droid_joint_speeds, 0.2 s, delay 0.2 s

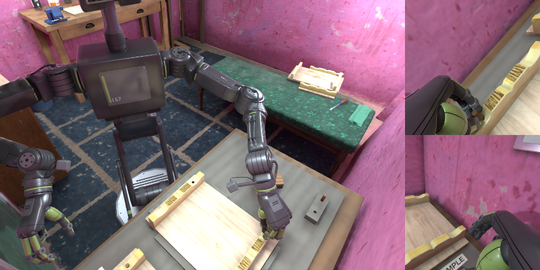R joints 96 61 -105 118 -148 60 -66, 563 -243 178, 41 30 -86, 84 -50 23, 56, tips 15 11 124, 23 82 125, 7 82 126, -10 40 66, -22 39 60. L joints 71 42 -71 70 51 -55 42, 676 306 90, 9 -3 -100, -98 -15 -9, 1, tips 15 -37 125, 24 -54 126, 6 -51 124, -10 -43 57, -22 -41 52. Torso joints 443. Base. Camera 910 17 797, -68 24 -69, 32 95 1

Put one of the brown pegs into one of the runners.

[0.00, 0.00, 0.00, 0.00, 0.00, 0.00, 0.00, 0.42, 0.000, 0.000, 0.000, 0.000, 0.000, 0.000, 0.000, 0.000, 0.000, 0.000, 0.000, 0.000, 0.000, 0.000, 0.000, 0.00, 0.00, 0.00, 0.00, 0.00, 0.00, 0.00, 1.00, -0.003, 0.013, 0.006, 0.002, -0.016, 0.008, 0.000, 0.000, 0.000, 0.000, 0.000, 0.000, 0.000, 0.000, 0.000, 0.000, 0.000, 0.000, 0.00]
